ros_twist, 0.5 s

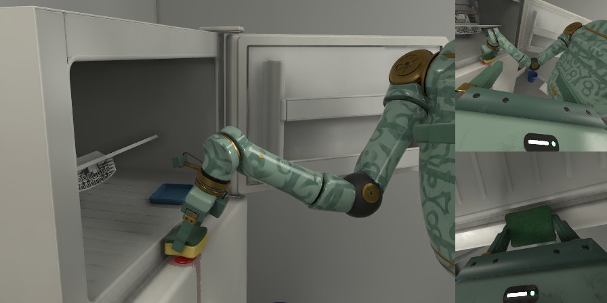R 544 -362 -5, 29 -31 -91, -70 -71 1, 81. L 384 116 277, -28 -94 -19, -96 27 4, 110. Camera 880 424 365, -47 -85 -22, -88 48 0

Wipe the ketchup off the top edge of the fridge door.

right_twist: {linear: {x: 0.102, y: 0.103, z: 0.000}, angular: {x: 0.00, y: 0.00, z: 0.00}}
right_gripper: {position: 0.080}
left_twist: {linear: {x: 0.000, y: 0.000, z: 0.000}, angular: {x: 0.00, y: 0.00, z: 0.00}}
left_gripper: {position: 0.110}
